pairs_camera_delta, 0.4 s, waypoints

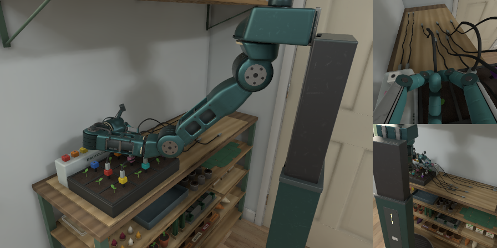R -213 44 1102, 57 21 79, 41 76 -50, 4, tips 0 -8 153, 9 5 149, 10 -6 131. Base. Camera 1476, 3 -91 -41

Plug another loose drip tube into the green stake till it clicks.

position x=+0 y=+18 z=+9 rotation rx=-0.7 ry=+0.2 rz=-0.2 grip=+4 thumb thumb_x=+0 thumb_y=+23 thumb_z=-14 index index_x=-20 index_y=-11 index_z=-14 middle middle_x=+0 middle_y=+0 middle_z=+0 | base forward=+0 left=+0 turn_left=+0.0
